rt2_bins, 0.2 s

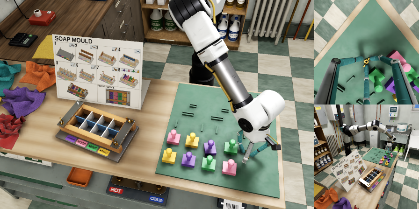R 564 -464 20, 0 0 -100, -70 -72 0, 25, tips 0 -19 199, 16 10 200, -16 9 200. Base. Camera 708 -1007 914, -49 42 -76, 70 71 -6

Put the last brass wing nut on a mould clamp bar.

0 128 128 128 128 128 128 237 128 134 128 124 125 128 133 125 128 128 128 128
